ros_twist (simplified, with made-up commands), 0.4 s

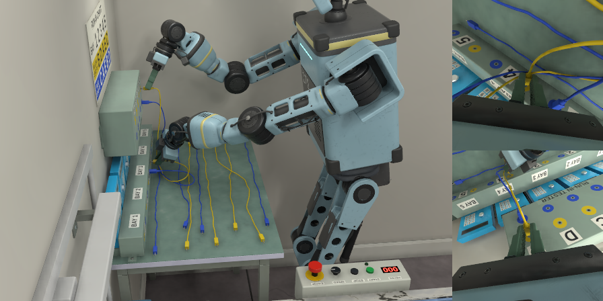R 625 -160 330, 46 22 -86, -1 97 25, 11. L 611 -128 49, 46 -42 -78, -1 88 -48, 11. Base. Camera 489 1644 982, -6 -89 -46, -100 8 -2

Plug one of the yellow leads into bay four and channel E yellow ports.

right_twist: {linear: {x: 0.015, y: 0.000, z: 0.000}, angular: {x: 0.00, y: 0.00, z: 0.00}}
right_gripper: {position: 0.000}
left_twist: {linear: {x: 0.010, y: -0.001, z: 0.001}, angular: {x: 0.00, y: 0.00, z: 0.00}}
left_gripper: {position: 0.000}
cmd_vel: {linear: {x: 0.000, y: 0.000}, angular: {z: 0.000}}
